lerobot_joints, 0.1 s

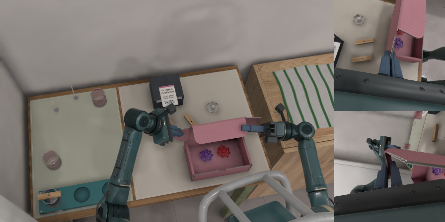R joints 13 22 2 86 114 -81 -11, 475 -171 188, 22 97 8, 36 0 -93, 8. L joints 41 15 -26 87 68 -93 -53, 509 48 163, 0 -67 -74, -100 1 -1, 2. Torso joints 461. Base. Camera -2 217 1353, 45 -11 -89, -19 -98 2
{"right_j1.pos": 12.6, "right_j2.pos": 22.0, "right_j3.pos": 2.3, "right_j4.pos": 85.8, "right_j5.pos": 114.4, "right_j6.pos": -80.6, "right_j7.pos": -11.4, "right_grip.pos": 7, "left_j1.pos": 40.5, "left_j2.pos": 15.5, "left_j3.pos": -26.2, "left_j4.pos": 86.6, "left_j5.pos": 68.2, "left_j6.pos": -93.5, "left_j7.pos": -53.4, "left_grip.pos": 2, "t1.pos": 460.8, "forward.pos": 0.0, "left.pos": 0.0, "turn_left.pos": 0.0}

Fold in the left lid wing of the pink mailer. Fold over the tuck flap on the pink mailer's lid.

{"right_j1.pos": 12.7, "right_j2.pos": 22.6, "right_j3.pos": 1.7, "right_j4.pos": 86.2, "right_j5.pos": 114.3, "right_j6.pos": -80.3, "right_j7.pos": -7.8, "right_grip.pos": 12, "left_j1.pos": 40.7, "left_j2.pos": 15.4, "left_j3.pos": -26.2, "left_j4.pos": 86.3, "left_j5.pos": 68.3, "left_j6.pos": -93.7, "left_j7.pos": -53.3, "left_grip.pos": 0, "t1.pos": 460.7, "forward.pos": 0.0, "left.pos": 0.0, "turn_left.pos": 0.0}
